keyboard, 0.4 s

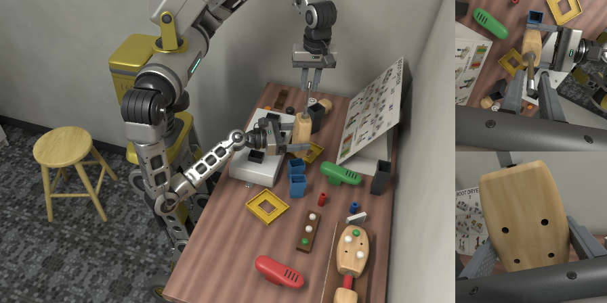R 231 831 912, 100 0 7, 7 -1 -100, 83. L 224 642 912, 0 100 0, -100 0 4, 20. Base. Camera 1037, 0 70 71, 100 1 0

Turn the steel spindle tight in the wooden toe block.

R> x10 L> d1 r1 q1 x20
